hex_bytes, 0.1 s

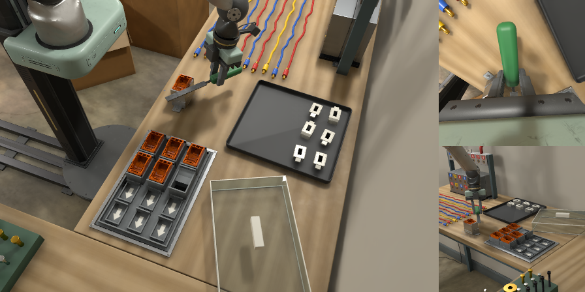R 7 738 756, -15 99 -6, 55 3 -83, 25. Base. Camera 814, 1 82 57, 100 -2 0

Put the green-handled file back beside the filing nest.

83D7C485F7A08115F3D29800800800
